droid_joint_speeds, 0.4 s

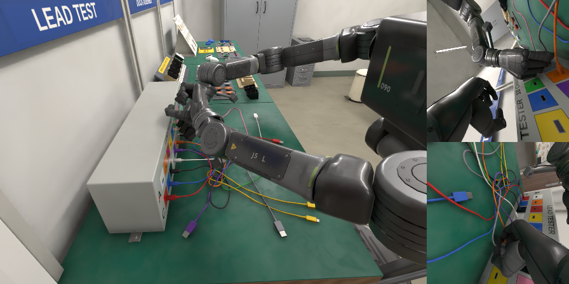R joints 76 32 -71 77 75 -53 -60, 648 -119 25, 53 -15 -83, 4 99 -16, 0, tips 18 38 107, 20 48 107, 7 45 63, -10 43 56, -22 42 51. L joints 84 28 -92 77 45 22 -44, 667 -41 189, 89 -45 1, 44 87 -22, 10, tips 17 -29 106, 18 -65 108, 6 -43 74, -10 -40 66, -21 -39 60. Torso joints 221. Base. Camera 569 512 431, -2 -83 -56, -100 4 -2

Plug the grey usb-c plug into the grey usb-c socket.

[0.04, 0.01, -0.05, -0.01, 0.10, 0.04, -0.07, 1.00, 0.000, 0.000, 0.000, 0.000, 0.000, 0.000, 0.000, 0.000, 0.000, 0.000, 0.000, 0.000, 0.000, 0.000, 0.000, 0.00, 0.00, 0.00, -0.01, 0.00, 0.00, 0.00, 0.90, 0.000, 0.000, 0.000, 0.000, 0.000, 0.000, 0.000, 0.000, 0.000, 0.000, 0.000, 0.000, 0.000, 0.000, 0.000, 0.001, 0.000, 0.000, 0.000]
